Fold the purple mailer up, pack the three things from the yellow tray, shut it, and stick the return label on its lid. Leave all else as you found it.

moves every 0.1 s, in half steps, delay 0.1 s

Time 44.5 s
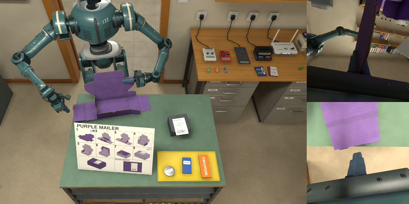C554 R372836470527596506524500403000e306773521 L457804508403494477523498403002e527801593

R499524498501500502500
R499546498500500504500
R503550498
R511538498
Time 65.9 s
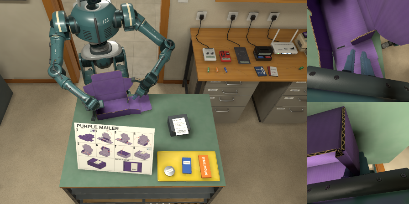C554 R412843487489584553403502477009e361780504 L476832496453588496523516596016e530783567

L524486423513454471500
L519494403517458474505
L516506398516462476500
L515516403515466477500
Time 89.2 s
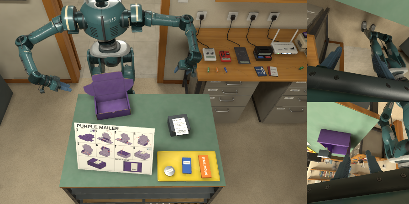C554 R374813501573566517456526586040e301771556 L554811533475592529403477490078e559754594

B493532454
B492534452
B492536450
B492537448
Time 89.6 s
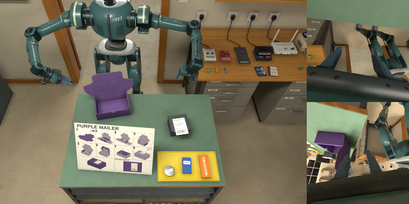C554 R374813513575566507468526591040e309771578 L556811520479592532403477504078e570754579

B491538446
B491538445
L500500500 B491539445
B491540444
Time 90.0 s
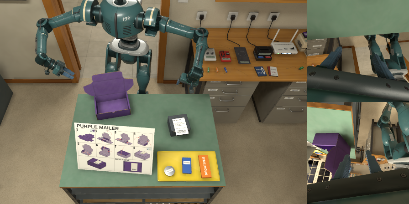C554 R375813527575566494484527595040e322771602 L556811504484592535405476519078e579754560

B491540444
B491539444
B491539444
B491539445
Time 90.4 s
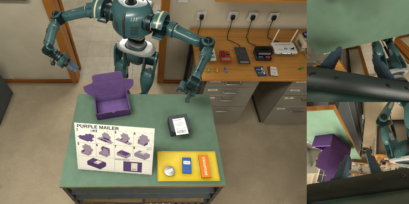C554 R380813541573566482500526596040e339771624 L554811487491592537409476535078e586754539

B491538446
B492537448
B492536450
B492534452
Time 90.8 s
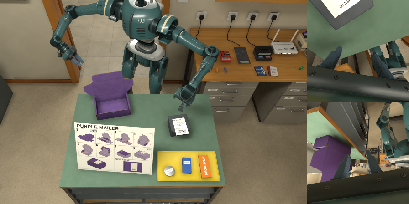C554 R386813554569566470516527595040e360771642 L549811473497592538416476550078e589754518

B492532454
B493530457
B493528460
B494526463
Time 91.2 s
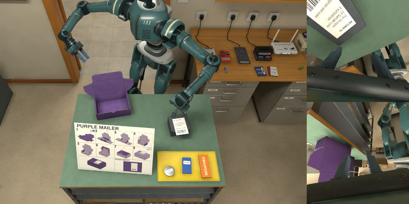C554 R392813564564566461529527592040e379771655 L543811461502592538424476561078e589754500

B494523467
B495520471
B495518475
B496515478
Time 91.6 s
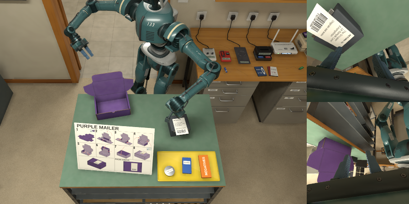C554 R398813570560566455538526589040e394771663 L538811453506592538430476568078e587754487

B497512482
B498509487
B498507491
hold
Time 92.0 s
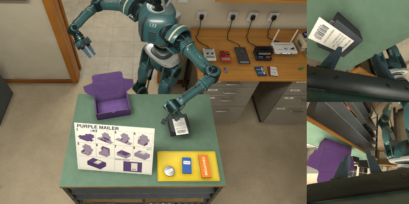C554 R401813573558566452542526587040e403771666 L535811449508592538434476571078e585754480

hold
hold
hold
hold
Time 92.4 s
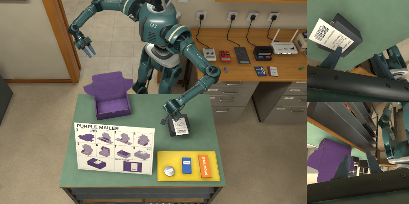C554 R401813574558566452542526587040e404771667 L534811449508592538434477571078e585754479

hold
hold
L497498495498500501500
L492498491496500500500
L488496484492502502500
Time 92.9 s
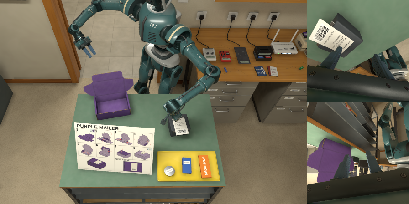C554 R401813574558566452542526587040e404771667 L534811449507593537434477571078e585754479

L482494478489502504500
L478492471486502504500
L474490464482502506500e485510495
L469486460481502507500e485514495
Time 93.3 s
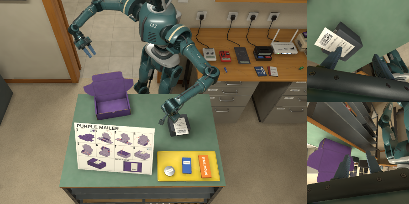C554 R401813574558566452542526587040e404771667 L531810444506595530435481574078e583754478

L467486457479500508500e482514492
L464484451478500510500e482514492
L461482449477500511500e483516494
L461478446475498512500e479518492
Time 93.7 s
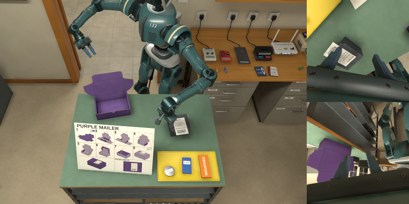C554 R401813574558566452542526587040e404771667 L524807434500599515437488577078e579757476

L462478443473496514500e480522493
L465478441474494515500e481526495
L472478440475492517500e481526495
L479478440477490516500e483530498
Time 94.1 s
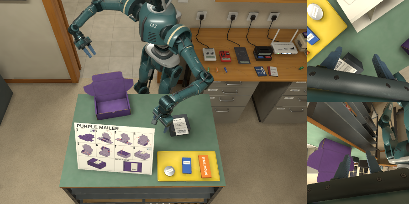C554 R401813574558566452542526587040e404772667 L515802422490599496436496576078e575762474

L485482439477488516500e481534500
L497486439477484516500e485538502
L508490439480480517500e487540505
L521496441483478515500e489540509
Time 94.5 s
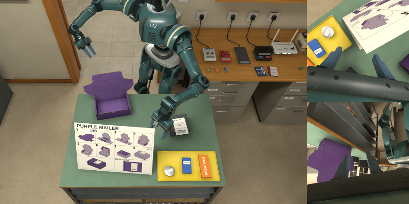C554 R401813573558566452542526587040e404772667 L512798409479595478429501570078e571769474

L534506443485478514500e492540510
L547514447487476513500e494544513
L560522453490472511500e496544516
L571530458491470508500e498542517
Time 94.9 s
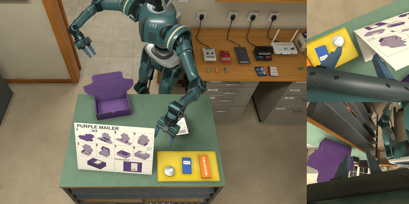C554 R401813574558566452542526587040e404772667 L520799397474590464418500557078e569778477

L579538465494470506500e502540520
L585544471496470505500e502540520
L590548479497472502500e503538521
L592552487498472501500e504536523
